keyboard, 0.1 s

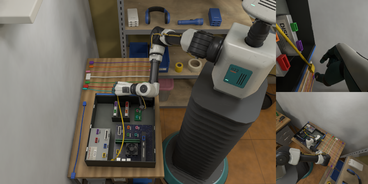R -121 1084 815, -35 67 65, -93 -23 -27, 17, tips 15 25 125, 15 69 126, 7 43 74, -10 40 66, -22 39 60. Base. Camera 1215, 0 81 59, 100 0 0

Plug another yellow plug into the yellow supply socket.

> a2 f8 w1 i1
